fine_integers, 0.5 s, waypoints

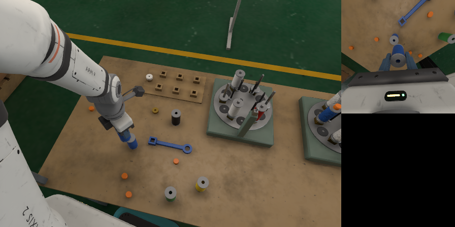R 409 109 999, 0 1 -100, -46 -89 -1, 39. Base. Camera 190 -148 1605, 47 19 -86, 36 -93 -1
40931,10944,99910,-30409,7490,29,3872,0,0,0

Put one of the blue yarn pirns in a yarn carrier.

54465,-236,108210,-29816,9926,-24,26,-2,-1,1
